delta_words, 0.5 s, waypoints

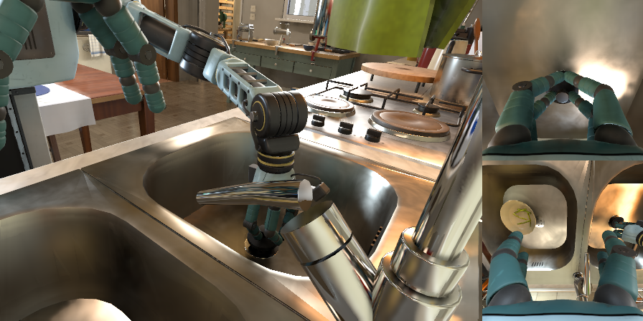R -131 79 237, 0 100 0, 60 0 80, 112, tips 19 -66 131, 19 66 131, -19 66 131, -19 -66 131. L 82 349 413, 7 100 -5, -60 0 -80, 0, tips 19 9 128, 19 -5 127, -19 -16 131, -19 16 131. Camera 1113, 3 45 89, 100 -7 0

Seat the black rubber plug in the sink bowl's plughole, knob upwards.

R right 0 tipaway 0 L left 1 down 11 near 1 tipaway 0 open 3t500501500i500498500m500512496r500489496
